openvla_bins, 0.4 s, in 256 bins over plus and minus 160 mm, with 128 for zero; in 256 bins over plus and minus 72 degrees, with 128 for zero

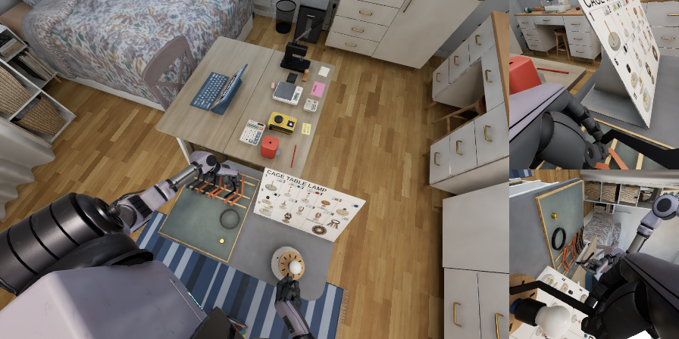R 128 383 641, 39 -51 76, -89 -42 18, 9, tips 14 36 125, 22 61 125, 5 60 125, -12 43 56, -28 40 50. L -100 83 936, 13 77 63, -92 33 -21, 0, tips 18 -39 124, 21 -55 125, 5 -45 63, -12 -43 55, -28 -40 50. Base. Head 44 67. Camera 1008, 0 -39 -92

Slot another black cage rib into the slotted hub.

118 135 100 129 125 129 37 128 126 128 128 128 128 128 128 128 128 126 135 128 126 134 148 136 95 78 123 117 0 127 128 129 128 128 128 128 128 128 128 128 128 128 128 128 128 128 128 128 128
